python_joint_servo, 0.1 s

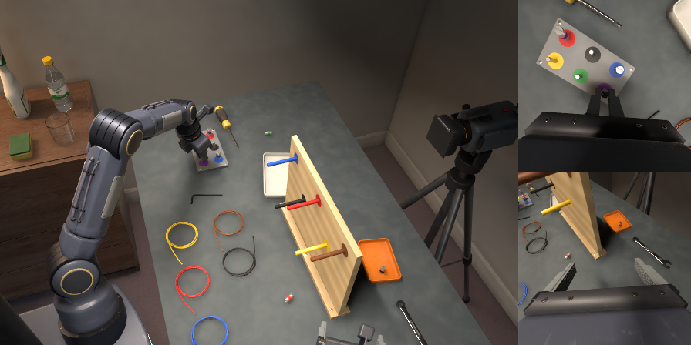R joints 1 26 -10 90 45 48 84, 590 -175 154, 46 64 -62, 81 -58 0, 110. L joints 7 32 -45 82 17 47 150, 471 544 47, 23 10 -97, 40 -92 0, 13. Torso joints 465. Base. Camera 244 -472 1123, 26 61 -75, 93 -37 2
right.servo_j([0.023, 0.460, -0.172, 1.563, 0.792, 0.829, 1.474])
right.gripper.move(0.110)
left.servo_j([0.120, 0.552, -0.790, 1.428, 0.305, 0.824, 2.622])
left.gripper.move(0.013)
torso.move(0.465)
base.move(0.000, 0.000, 0.000)

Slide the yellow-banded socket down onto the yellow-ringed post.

left.servo_j([0.106, 0.537, -0.801, 1.417, 0.293, 0.847, 2.631])
left.gripper.move(0.000)
